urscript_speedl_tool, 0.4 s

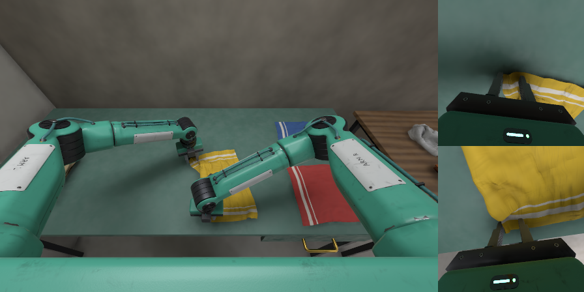R -42 691 225, 0 100 1, 100 0 -1, 33. L -129 691 495, 0 100 1, 96 0 29, 36. Base. Head 0 50. Camera 1505, 0 77 64, 100 0 0

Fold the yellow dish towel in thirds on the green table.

speedl(in_tool([0.001, 0.000, 0.002, -0.01, 0.00, 0.00]), a=5) # right
rq_move(185) # right
speedl(in_tool([0.000, 0.000, 0.001, 0.00, -0.01, 0.00]), a=5) # left
rq_move(183) # left
set_base([0.000, 0.000, 0.000])
set_head([0.00, 0.00])
